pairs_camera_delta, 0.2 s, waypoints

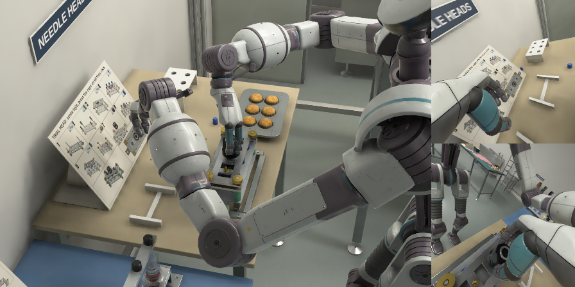R 47 -5 1845, 1 77 64, 12 63 -76, 49, tips 20 19 154, 34 88 156, 9 89 155. L -202 -26 1850, 2 77 64, 61 50 -62, 38, tips 21 -29 153, 34 -87 154, 9 -87 154. Base. Camera 1349, -3 -77 -64

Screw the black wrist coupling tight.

R: position x=+0 y=-1 z=+1 rotation rx=-0.2 ry=+16.1 rz=+13.5 grip=-17 thumb thumb_x=+2 thumb_y=+16 thumb_z=-2 index index_x=-1 index_y=-4 index_z=-2 middle middle_x=+0 middle_y=-3 middle_z=-2 | L: position x=+0 y=+0 z=+0 grip=-1 thumb thumb_x=+0 thumb_y=+0 thumb_z=+0 index index_x=-1 index_y=+0 index_z=+0 middle middle_x=+0 middle_y=+0 middle_z=+0 | base forward=+0 left=+0 turn_left=+0.0
